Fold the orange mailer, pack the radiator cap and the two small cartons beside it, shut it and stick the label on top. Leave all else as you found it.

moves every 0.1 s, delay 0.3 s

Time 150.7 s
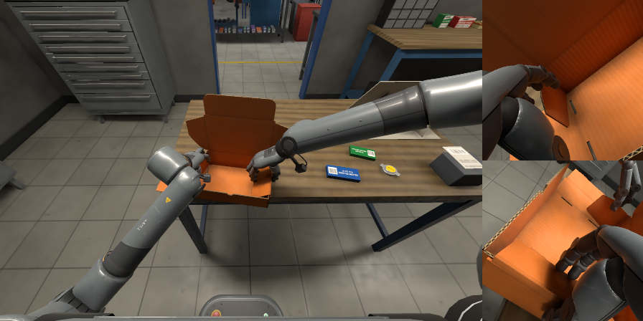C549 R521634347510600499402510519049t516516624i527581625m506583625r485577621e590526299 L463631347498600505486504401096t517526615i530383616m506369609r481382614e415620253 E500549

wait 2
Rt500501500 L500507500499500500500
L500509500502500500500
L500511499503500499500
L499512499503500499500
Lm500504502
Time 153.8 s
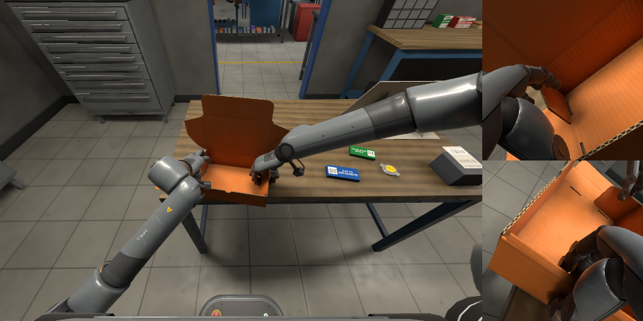C549 R522640347512599497403513520022t516531622i526569624m506570624r485570620e588529301 L463633348498599512486512402096t517524617i530384617m506368608r481382614e414620248 E500549

R501504502t501516495m500496499
R501504502500500501500t501511497i500493498m500497499
Rt501507499i500495499m500498500
Rt501505499i500496499m500499499
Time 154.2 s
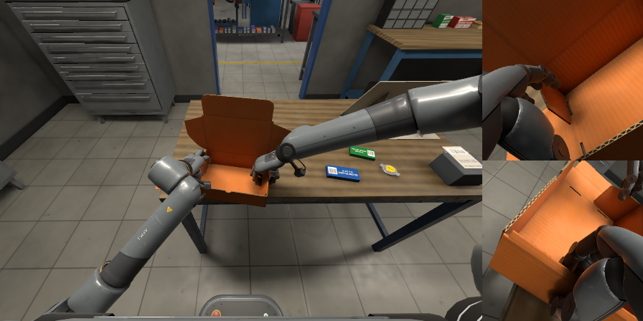C549 R523640347511599498403512520019t516533622i525568624m506569624r485569620e589529301 L463633348498599512486512402096t517526615i530383616m506368608r481382614e414620248 E500549

Rt500503500i500497500m500499500
Rt500501500i500499500m500500499r500500501
R500504502t500504499i500496499m500499500
R500505502500501502500t502517494i499489497m500496499r500498500
R499505502501502505500t503527489i499484495m500493498r500495499
R500504502501502505500t503528488
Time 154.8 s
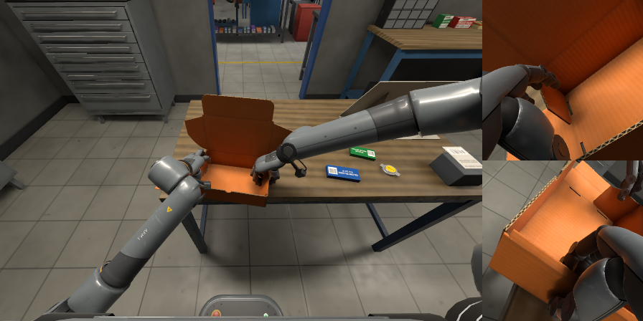C549 R523640347510599498403511520020t516532622i525568624m506569623r485568620e590530301 L463633348498599512486512402096t517526615i530383616m506368608r481382614e414620248 E500549

R500504502501501503500t504529488i499485495m500493498r500496499
R499503502501500503500i499484495m500493498r500495499
R500503502500500503500i499483494m500492497
R501503501500500503500t505525489i499483494m500491497r500494498
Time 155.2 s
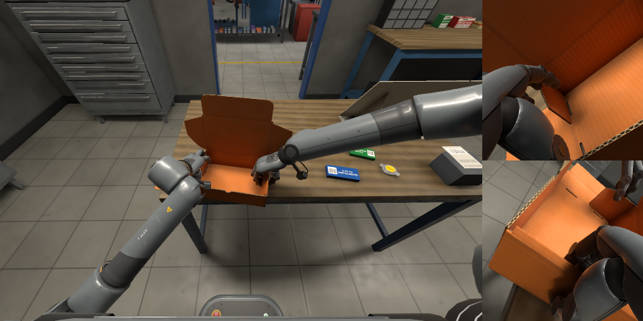C549 R522641347505600499403506522014t515535621i525565623m506567623r486567621e592532300 L463633348498599512486511402096t517526615i530383616m506368608r481382614e414620248 E500549

R501503501500500503500t505526489i499482494r500493498
R500503502500500503500t505525488i499481493 Lt500499501
R501503502501500503500t505526488m500491496
hold
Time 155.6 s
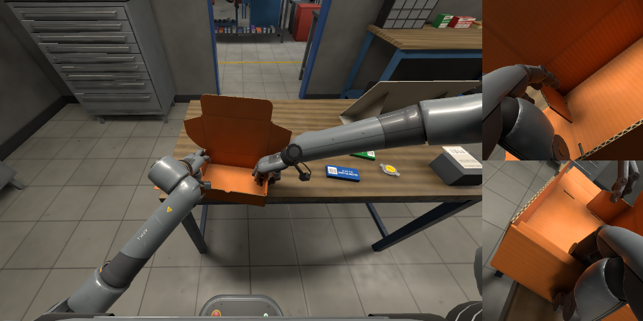C549 R523641347501600500402501522010t515539620i525565624m506566623r486566621e595535298 L463633348498599512486512402096t517525615i530383616m506368608r481382614e414620248 E500549

R500503502500501502500 Lt500499501i500501501
Lt500498501
Lt500497501i500502501m500508505
R500503502500500500500i499481492m500490495r500492497 Lt500497501i500502501
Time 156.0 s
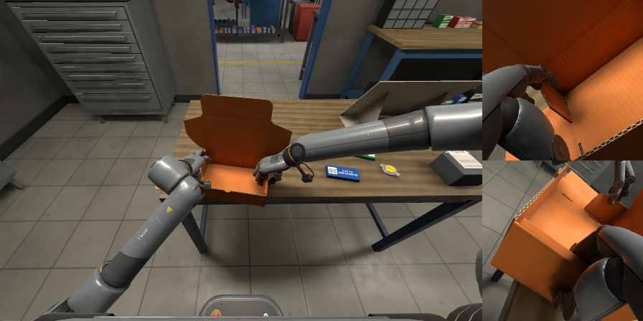C549 R524641347498600501402498522008t515540620i525564624m506566623r486566621e598537297 L463633348498599512486511402096t517524616i530383616m506368608r481382614e414620248 E500549

Lt499500500i501500500
Lt500502499i500498499m500507504
Rt506524489
hold
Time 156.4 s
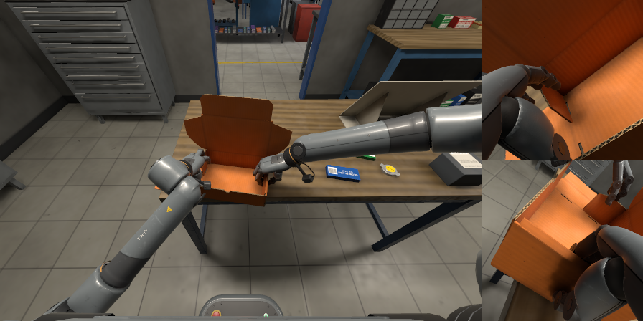C549 R524641347497600500402497522008t515540620i525564624m506565623r486566621e598538296 L463633348498599512485511402096t517523617i530385617m506368608r481382614e414620248 E500549

Lt500500501i500502501m500509506r500502501
Lt500498502i500504503m500510507r500503502
Lt500495503
Lt500493502i500507504m500515509r500502502
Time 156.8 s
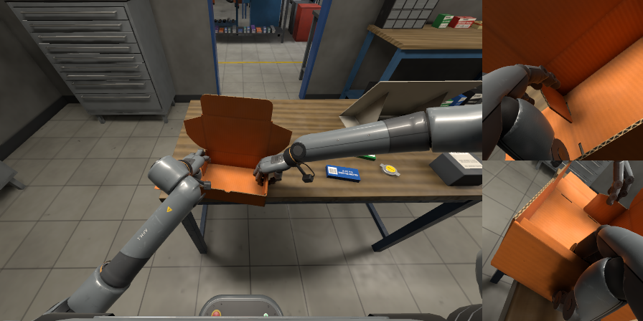C549 R524641347497600500402497522008t516540620i525564624m506565623r486566621e598538296 L463633348498599512485512402096t517522617i530383616m506368608r481382614e414620248 E500549

R500501501500500501500 Lt500488503i499508504m500517511r500502501
R500500500500500503500t505523490 Lt500502498i500499500m500515510
Lm500517511
Lm500520510
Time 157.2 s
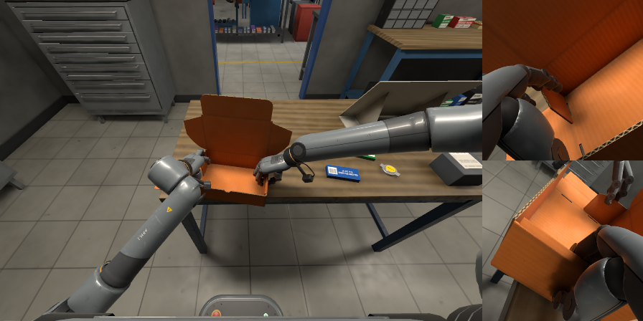C549 R524641347497600500402497522008t516540620i525564624m506565623r486566621e598538296 L463632348498599512486512402096t517518620i530387619m506369610r481385616e414620248 E500549

R500501501500500500500 L500501501500500500500m500525511
Lm500530511
L499504500m500527508
Lm500523505
